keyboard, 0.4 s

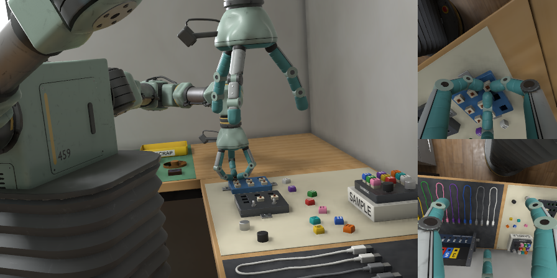R 58 88 727, 0 100 0, 37 0 93, 142, tips 0 -82 147, 71 41 147, -71 41 147. L 44 354 1284, 0 100 0, -7 0 100, 14, tips 0 14 132, 14 -8 133, -13 -7 133. Base. Camera 374, -2 18 98, 100 9 0

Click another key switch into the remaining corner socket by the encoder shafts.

L> d4 r23 s44 x14
